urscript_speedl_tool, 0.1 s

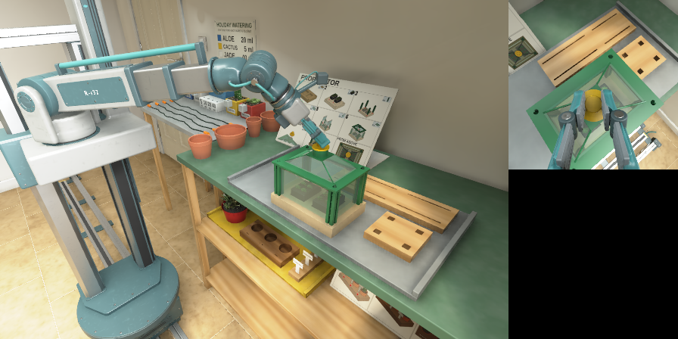R 155 298 668, 66 75 6, 9 0 -100, 20. Base. Camera 1343, -2 49 87, 100 4 0

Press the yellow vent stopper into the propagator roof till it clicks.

speedl(in_tool([0.014, 0.000, -0.015, 0.00, 0.00, 0.00]), a=5)
rq_move(252)
set_base([0.000, 0.000, 0.00])
